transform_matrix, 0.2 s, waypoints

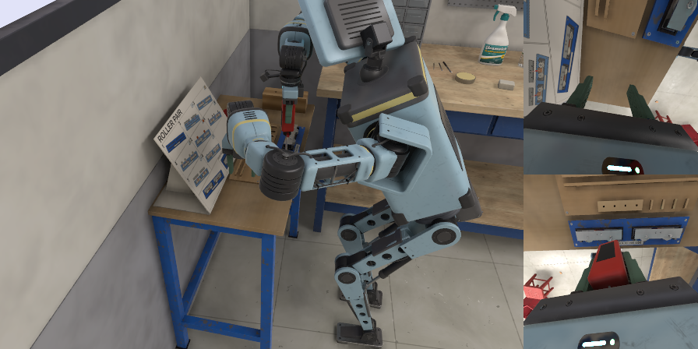R 385 -20 199, 1 0 -100, 19 -98 0, 44. L 492 203 111, 0 0 -100, -100 1 0, 62. Base. Camera 210 1278 951, 16 -78 -61, -98 -21 1
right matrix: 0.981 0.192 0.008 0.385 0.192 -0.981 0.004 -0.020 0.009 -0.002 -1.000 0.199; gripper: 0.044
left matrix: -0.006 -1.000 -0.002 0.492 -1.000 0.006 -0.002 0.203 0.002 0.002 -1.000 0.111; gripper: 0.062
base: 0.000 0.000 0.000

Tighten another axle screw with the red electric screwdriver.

right matrix: 0.979 0.203 0.008 0.385 0.203 -0.979 0.004 -0.019 0.009 -0.002 -1.000 0.202; gripper: 0.032
left matrix: -0.006 -1.000 -0.002 0.491 -1.000 0.006 -0.002 0.203 0.002 0.002 -1.000 0.111
